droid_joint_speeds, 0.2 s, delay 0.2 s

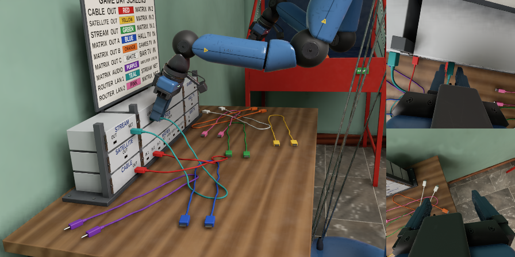R joints 33 0 120 13 -88 -20, 481 -419 253, 57 -10 -82, -17 -99 0, 94. L joints 8 15 86 4 -74 -7, 623 276 151, 45 0 -89, 1 -100 1, 27. Torso joints 804. Base. Camera 169 1279 446, 31 -90 -30, -95 -31 -6

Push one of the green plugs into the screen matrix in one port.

[0.01, -0.01, 0.01, 0.01, 0.00, 0.00, 0.00, 0.03, -0.24, 0.57, 0.01, -0.32, -0.01, 0.71, 0.000, 0.002, 0.000, 0.00]
